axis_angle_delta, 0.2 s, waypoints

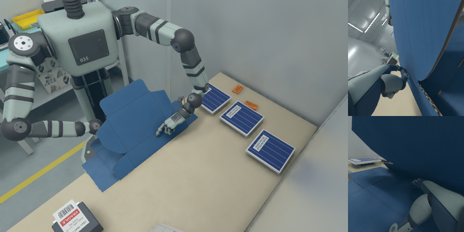R 346 51 803, -21 70 -69, 93 36 9, 81, tips 14 -31 88, 18 110 90, 5 109 92, -6 114 85. L 460 159 840, 3 -28 -96, -4 96 -29, 0, tips 28 -66 79, 23 -93 102, 4 -34 54, -9 -32 49. Base. Camera 991 -182 1710, -53 37 -76, 56 83 2

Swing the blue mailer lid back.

right position: -0.6 -0.2 -1.1; rotation: -0.41 0.91 -0.01 2.6; thumb: -0.2 0.1 0.1; index: 0.0 0.0 0.0; middle: -0.8 -0.6 0.2; ring: -1.1 -1.3 0.9
left position: -0.3 0.0 -0.3; rotation: 0.97 0.04 -0.25 1.0; thumb: 0.0 0.0 0.0; index: 0.2 0.1 0.0; middle: 0.0 0.1 0.1; ring: 0.0 0.0 0.0
base: 0.0 0.1 0.0
